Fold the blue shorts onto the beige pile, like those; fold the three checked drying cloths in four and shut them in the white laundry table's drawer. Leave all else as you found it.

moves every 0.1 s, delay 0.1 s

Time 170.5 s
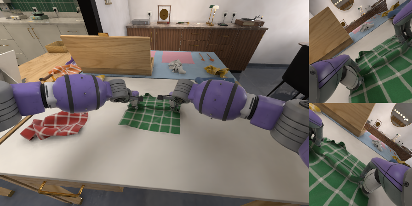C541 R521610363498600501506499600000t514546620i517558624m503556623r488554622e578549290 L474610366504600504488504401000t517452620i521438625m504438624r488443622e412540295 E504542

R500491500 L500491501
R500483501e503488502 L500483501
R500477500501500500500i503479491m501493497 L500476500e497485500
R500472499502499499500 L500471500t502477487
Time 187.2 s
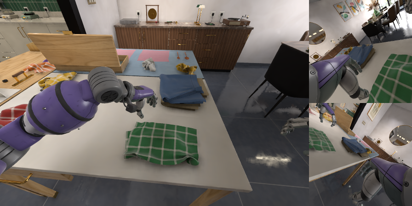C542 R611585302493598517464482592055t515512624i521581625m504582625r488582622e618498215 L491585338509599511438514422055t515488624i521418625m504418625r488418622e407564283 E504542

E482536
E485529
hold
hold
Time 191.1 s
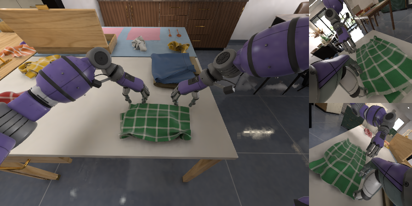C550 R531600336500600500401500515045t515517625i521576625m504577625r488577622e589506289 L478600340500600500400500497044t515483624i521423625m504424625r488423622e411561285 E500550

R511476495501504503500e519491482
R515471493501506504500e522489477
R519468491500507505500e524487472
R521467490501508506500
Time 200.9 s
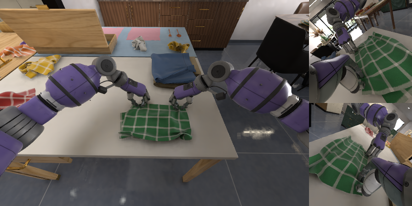C549 R527607337499600500401499514014t515534623i521561625m504564625r488562622e596559278 L480607341500600500400500497014t515466623i521438624m504435625r488437622e413564285 E500550

Rt500496501i500506501m500500501 Lt501496499r500503500
Rt500499500i500501500r500496500 L500503500t501492498i500504499m500502500
Rt501507498i500496499m500498499r500494500 Lt501488496i500507498m500504499
Rt502516495i500490497m500495498 Lt501488496i500507498
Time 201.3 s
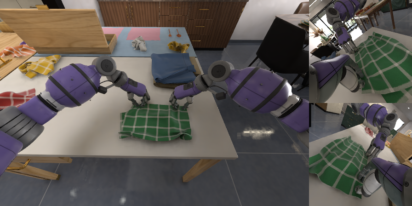C549 R527607337499600500401499514018t515531624i521564625m504564625r488563622e596559278 L480607341500600500400500497007t516460622i521441624m504436624r488440622e413564285 E500550

Rt502522492i499487495m500493497 Lm500504499r500501500
Rt503526488i499484494m500491497 Lt502485493i500510496m500507498
Rt503522489i499485494r500499500 Lt502483492i499511496
Rt503521489i499484494m501493497 Lt503478488i499515494m501509497r500501500
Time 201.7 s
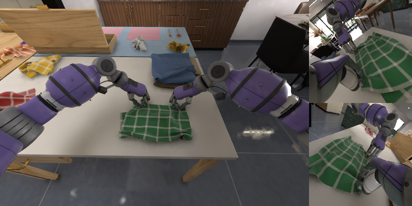C549 R527607336499600500401499514000t516545620i521558623m504559623r488559622e596559278 L480607341500600500400500497001t516456621i521442624m504437624r488441622e413564284 E500550

Rt503521489i499483493m501493497r500498500 Lt503477487i499516493m501509497
Rt503521488i500482493m501492497r500497500 Lt504477487i500517493m501510497r500502500
R502502501t503522488i500481493 Li500518493
Rt503522488 Lt504478488
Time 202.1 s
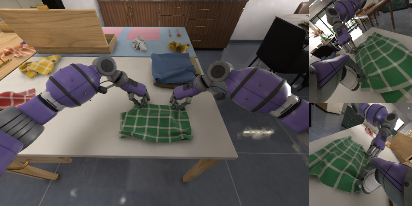C549 R527607337499600500401499514000t516547620i522558624m505558623r488556622e596559278 L480607341500600500400500497000t515453619i522441624m505439624r488442622e413564284 E500550

R502502500m500491497r500498500 Lr500501500
Rt504522488i501480492 Lt504480489i497518492m500510496r500501500
Rt505523488 L498502500i496519492
R502502500i500479491m500490496r500499500 Lr500501500
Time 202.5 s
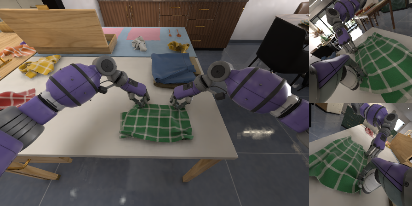C549 R527607337499600500401499514000t516548620i524556625m504558624r488554622e596559278 L480607341500600500400500497000t514449618i524442624m505439625r488444622e413564285 E500550

Rt504522488i493483492m500489496r500498500 Lt506482490r500501500
Ri494482492 L498502501i499520492m500511496
Rt507521488i501480491 Lr500501500
R502502501 Lt509481490
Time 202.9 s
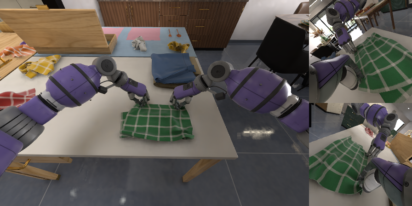C549 R527607337499600500401499514000t512550619i519556625m503559625r488552622e596559278 L481607341500600500400500497000t509449618i517441625m504440625r488445622e413564285 E500550

Rr500499500 Li504521491r500501500
hold
L498502501t510480489
L498501500i499521491m500511495r500501500
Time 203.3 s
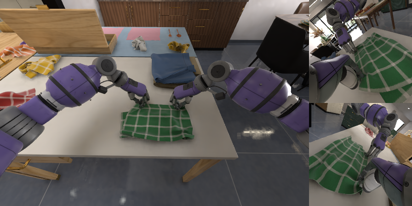C549 R527607337499600500401499514000t512550619i519556625m503558625r488552622e596559278 L481607341500600500400500497000t510447618i521443625m504440625r488446622e413564285 E500550

L498499501t508487493i498517493m500510496
L497497501500500500500t507496498i497510496m500508497r500501500
L498495501500500499500t504502502i498502499m501508497
L500494500t503510505i500496502m501504499r500498500
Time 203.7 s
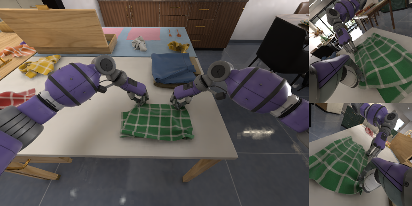C549 R527607337499600500401499514000t512550619i519555625m503558625r488551622e596559278 L480606341500600500400500497000t513441615i521454621m503441625r488447622e413563284 E500550

L500494500500500499500t502521508i500489503m501500499r500493500
L500496500t502526509i501485504m501498499r500491500
L500498500500500499500i501486504m501499499r500494500
L500499501t503526507i500483504m501497499r500494500
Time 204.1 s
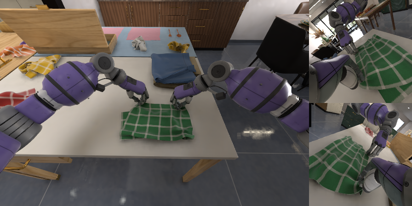C549 R527607337499600500401499514000t512550619i519555625m503558625r488551622e596559278 L480604341502600500400502497000t511453620i521447623m504439625r488440622e412563284 E500550

L500499501500499499500t502511502i499494501m500497500r500497500
L501499500t500507500i499495500m500495500r500495500
L501499500500500499500t500503500r500497500
Lt500505500i500495500m500495500r500495500
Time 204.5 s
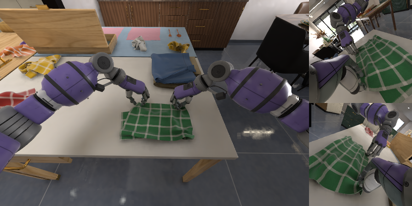C549 R527607337499600500401499514000t512550619i519555625m503558625r488551622e596559278 L480604341503600500400503496021t515471624i521435625m504435625r488435622e412563284 E500550

L501500501
Lt500505500i500495500m500495500r500495500
L501499500500500499500
L501499500t500505500i500495500m500495500r500495500
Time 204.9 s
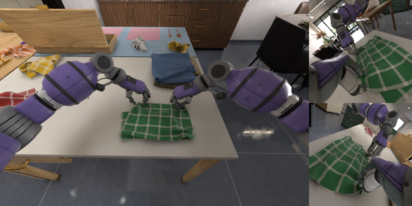C549 R527607337499600500401499514000t512550619i519555625m503558625r488551622e596559278 L480604341504600500400504497031t515476624i521430625m504430625r488429622e412563284 E500550

L502500501
L502500501t500505500i500495500m500496500r500496500
L502500501m500497500r500497500e500497502
Lt500504500i500496500m500496500r500496500
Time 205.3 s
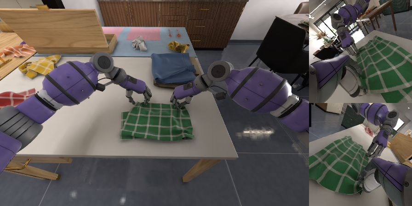C549 R527607337499600500401499514000t512550619i519555625m503558625r488551622e596559278 L481603341504600500400504497042t515482624i521424625m504425625r488424622e413563285 E500550

L501500501500500499500t500504500i500497500r500496500
hold
L501500500m500499500r500499500
hold
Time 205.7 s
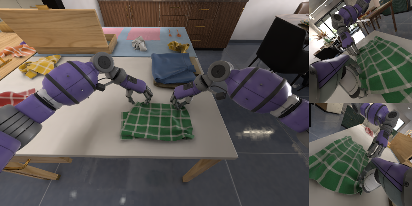C549 R527607337499600500401499514000t512550619i519555625m503558625r488551622e596559278 L482603341505600500400505497049t514485624i521421625m504422625r488421622e412563285 E500550

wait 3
L501500501
L503500501500501501500
L505500502
L506501502500501501500
L507502502500502501500
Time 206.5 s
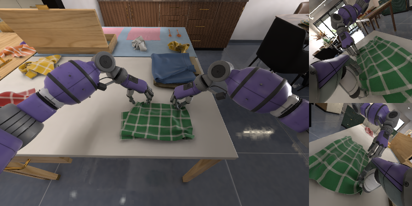C549 R528607337499600500401499514000t512550619i519555625m503558625r488551622e596559278 L483603342504600500400504498049t514485624i521421625m504421625r488421622e414562285 E500550

L507503502
L505505501
L503507501500501500500
L501508501
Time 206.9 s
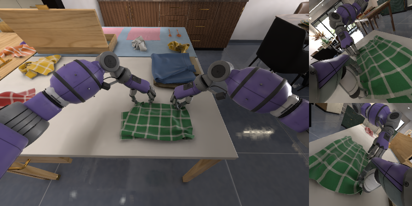C549 R527607337499600500401499514000t512550619i519555625m503558625r488551622e596559278 L485604343504600500400504499049t514485624i521421625m504421625r488421622e416563287 E500550

L501507500
L500506500
L500504500
hold
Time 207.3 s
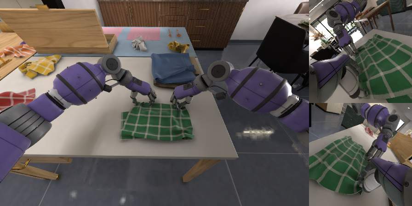C549 R528607337499600500401499514000t512550619i519555625m503558625r488551622e596559278 L486607343504600500400504500049t514486624i521421625m504421625r488421622e417564287 E500550

hold
L501504500t501498500i500501500r500505500
L502504500t501490500i500505500m500502500r500506500
L502504500t501495500m500505500r500504500
L503504500t500495500i500505500r500504500
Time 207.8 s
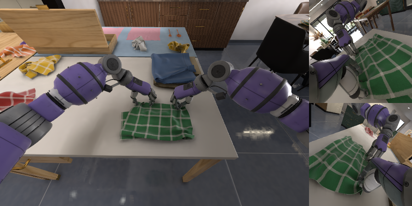C549 R528607337499600500401499514000t512550619i519555625m503558625r488551622e596559278 L486607343503600501400503500048t515485624i521423625m504422625r488424622e417564287 E500550

L503504500t500496500i500504500m500505500
L504504500i500505500m500505500r500504500
hold
L503504500t501495500i500505500m500505500r500504500
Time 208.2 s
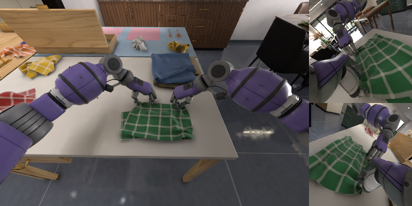C549 R528607337499600500401499514000t512549619i519555625m503558625r488551622e596559278 L487607343503600501400503500039t514482624i521429625m504428625r488428622e418564287 E500550

L503504500499500499500
L504504499t501493500i500505500m500505500r500505500
L504504499t501496500i500502500m500501500r500505500
L503504500t502482496i500509497m500504498r500506500
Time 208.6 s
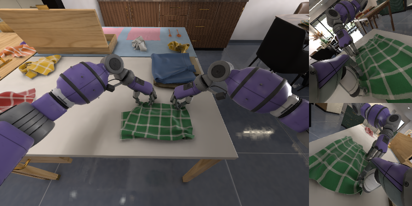C549 R528607337499600500401499514000t512549619i519555625m503558625r488551622e596559278 L488607343503600500400503500031t514480624i521434625m504433625r488433622e419564288 E500550

L503504500500500498500t503468490i499517494m500509497r500505500
L503503500t504463486i499520492m500511496r500504500
L503501500t503475489m500509497r500504500
L503500500t503480491i500514495m500507498r500504500
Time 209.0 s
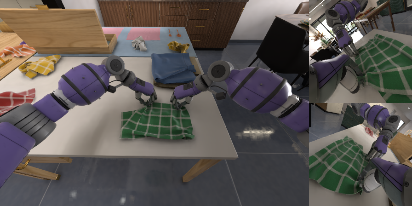C549 R528607337499600500401499514000t512549619i519555625m503558625r488551622e596559278 L489608343505600500400505500001t516459620i520444622m504442622r488440622e419565287 E500550

L503501500t503479490i500516494m501507498r500504500
L503500500i500517494r500504500
L503501500t503477489i499519493m501508498r500504500
Lt503476488r500504500
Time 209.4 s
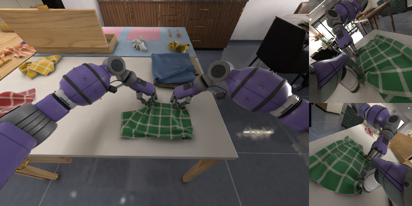C549 R528607337499600500401499514000t512549619i519555625m503558625r488551622e596559278 L490608343505600500400505500000t516459620i520444624m505444622r488444622e420565288 E500550

L501501500t503475488i500520492m500508498
Lt505474487i503521491m500508497r500503500
L500501501t505473487
Lt505472486i502522491m500509497r500502500
L500501500r500502500
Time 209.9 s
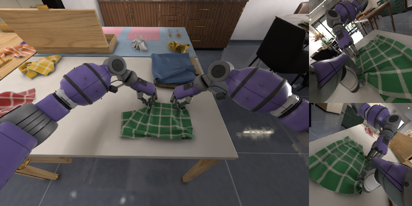C549 R528607337499600500401499514000t512549619i519555625m503558625r488551622e596559278 L491607343505600500400505500000t515460621i518444625m505447623r488449622e420565288 E500550

Li501523490m500509496
Lt503470485i499523490m501509496r500503500
Li498524489
Lt504469484m501509496
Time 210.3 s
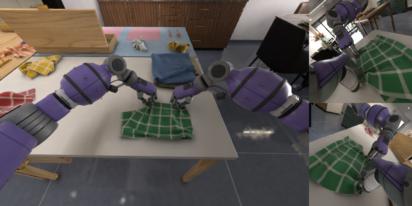C549 R528607337499600500401499514000t512549619i519555625m503558625r488551622e596559278 L491607343505600500400505500000t516460622i520445625m504448624r488451622e420565288 E500550

Lt504468484i499524489m500510496
Lm499510495
Li497525488
Lt503467483m500510495
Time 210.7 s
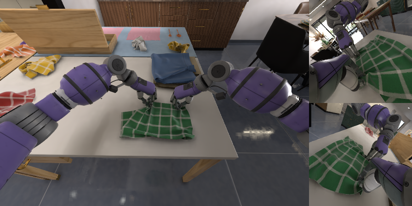C549 R528607337499600500401499514000t512549619i519555625m503558625r488551622e596559278 L491607343505600500400505500000t517460623i521445626m504449625r488453622e420565288 E500550

Li498526488m502510495
Lt503467482
Lm501511495
Lt503466482
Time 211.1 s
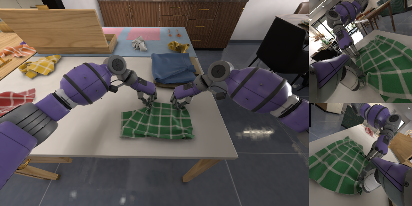C549 R528607337499600500401499514000t512549619i519555625m503558625r488551622e596559278 L491607343505600500400505500000t517461623i521446627m504449625r488453622e420565288 E500550

R500501500 L500501500i498526487m501511494
R500497500500499500500 L499497499i498527487
R500491500500498501500 L499492499t504465481
R500484500500497502500t507522487m501489495 L499485498t504465482
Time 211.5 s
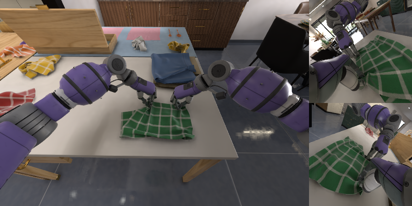C550 R528606336499600500401499513000t512549619i519555625m503558625r488551622e596559278 L491606342505600500400505500000t517461623i521445627m502451625r488453622e420564288 E500550

R499478500500497502500 L499479496
R499473500500497503500 L498474496i497528487m503510495
R499470500500498503500i501479491 L497471496500500499500t504465481m503511495
R499469500501499503500 L498469496e492486503
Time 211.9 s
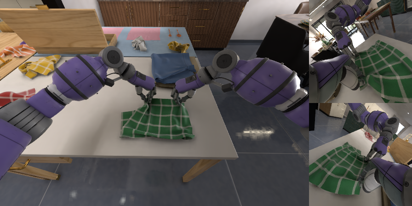C550 R527597336496600500400496509000t512549619i519556625m502558625r488551622e597557279 L490597341505600500400505500000t517460624i522445627m504450625r488453622e418562288 E500550

R499469499501500504500 L498469495499500498500
R499470499500500504500t507523487m502488495r500499500e505488501 L497470495499500497500
R499470499500500504500 L497470496500499496500
R499470499500500504500 L497470496500499496500
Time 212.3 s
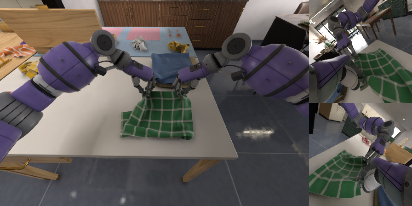C549 R527584336491600501401491508000t512549620i519555625m503557625r488551622e598552279 L489584339508600500400508500000t518461624i522446627m506450626r488453622e415557289 E500550

R499470499500500504500t507524486i500479490 L498470496500499496500
R499471499500500504500 L498470497500499496500m499511493
R499470499500500504500 L497469497500499495500
R499469499500500505500m502488494r500499500 L497470497499499495500
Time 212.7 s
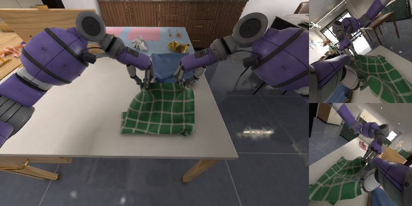C550 R526572336485599502402485509000t513549620i523553625m503557625r488551622e599549280 L489571337514599501401514498000t518461624i522446627m506451625r488453622e412553289 E500550

R499470499500500505500 L497470498500499495500
R500470500500500505500 L498470500500499495500
R500469500501501505500e501489502 L498470500500499495500e496488502
R499470500501501505500e502487502 L498470500501498495500
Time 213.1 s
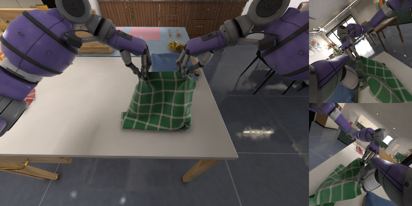C549 R525559336478598502403478509000t513549620i523553625m504557625r488550622e600545281 L488559337522598501402522497000t518461624i522446627m505451625r488453622e410550289 E500550

R499470500502501505500e502489501 L497470500501497495500
R500470501502502505500 L497469500502497495500
R500470502502503505500 L498470501502497495500
R500470502503503506500 L498470500503497495500
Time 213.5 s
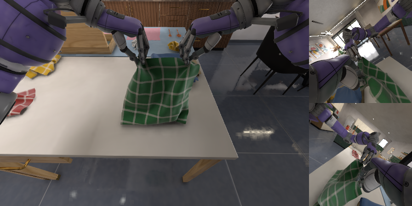C549 R525546336472596505405471510000t513549620i523553625m504557625r488550622e600541281 L487546337528596504404528494000t518461624i522446627m505451625r488453622e409545290 E500550

R500469502504504506500 L498469500503496494500
R500470502504504505500 L498470501504496494500
R500469503504505505500 L498469502504495494500
R500470503504505506500 L498470502504495494500
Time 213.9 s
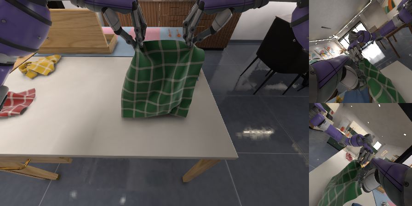C549 R525533337465593512408463513000t513549620i523553625m504557625r488550622e601538282 L486533337535593511407536490000t518461624i522446627m505451625r488453622e408542290 E500550

R500471503505505506500 L498471502504495494500
R500474502505505505500 L498474502504496495500
R500478502504504504500 L499478502504496496500
R501484502502503503500e503493498 L499484501503497497500
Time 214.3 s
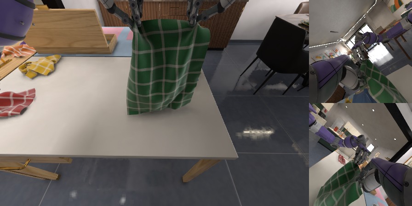C549 R524522338459589521412455517000t513549620i523553625m504557625r488550622e601535282 L486522339541589518411544486000t518461624i522446627m505451625r488453622e407539290 E500550

R500489502502502503500 L499489501502497497500
R500495501
hold
hold
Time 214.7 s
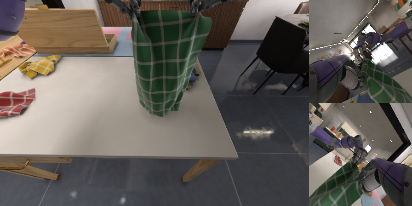C549 R524518339457587524414452518000t513549620i523553625m504557625r488550622e602533281 L486518339544587522413547484000t518461624i522446627m505451625r488453622e406538290 E500550

L500500500
hold
hold
hold
